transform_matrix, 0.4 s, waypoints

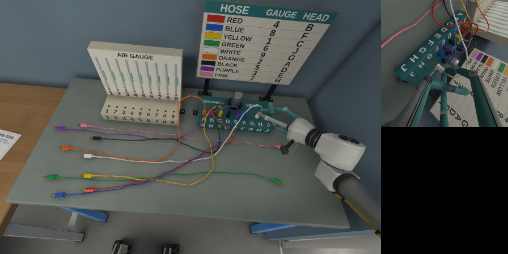R 700 -470 112, 73 49 -47, 42 22 88, 33, tips 0 53 154, 7 3 199, -8 2 200. Base. Camera 236 -191 692, 54 -1 -84, 7 -100 6
matrix: -0.533 0.422 0.734 0.700 0.845 0.221 0.486 -0.470 0.043 0.879 -0.474 0.112; gripper: 0.033; thumb: 0.000 0.053 0.154; index: 0.007 0.003 0.199; middle: -0.008 0.002 0.200
base: 0.000 0.000 0.000

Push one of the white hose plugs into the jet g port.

matrix: -0.519 0.410 0.750 0.714 0.854 0.209 0.476 -0.460 0.038 0.888 -0.459 0.099; gripper: 0.030; thumb: 0.000 0.054 0.154; index: -0.006 0.002 0.195; middle: 0.005 0.001 0.196
base: 0.000 0.001 0.000
